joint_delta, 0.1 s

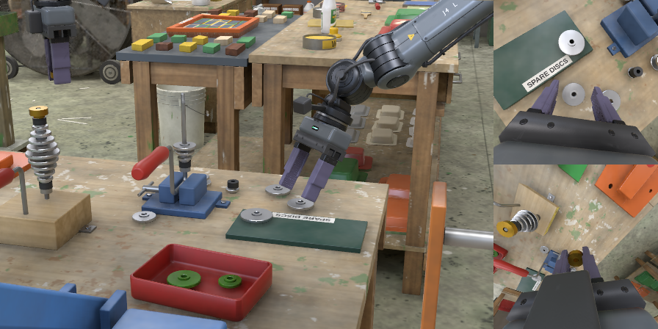R joints 102 62 -125 127 -67 -9 -161, 346 -303 232, 0 0 -100, -73 -68 0, 27. L joints 51 48 -123 114 6 -41 -114, 290 123 38, 36 -35 -87, -71 -71 0, 63. Torso joints 628. Base. Camera 1508 345 513, -91 -24 -33, -25 97 0

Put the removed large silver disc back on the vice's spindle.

R500500500500500500500473 L495495499491506503498500 B500500500
